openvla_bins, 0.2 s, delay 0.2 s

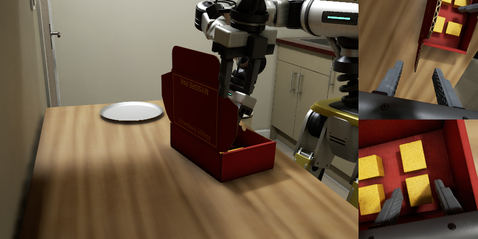R 111 38 1012, -39 92 8, -50 -28 82, 54. L 112 -60 737, -9 88 46, 87 -15 47, 50. Base. Camera 405, 1 -95 -32

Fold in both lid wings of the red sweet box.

117 102 133 125 99 120 125 128 128 128 128 128 128 115 128 128 128
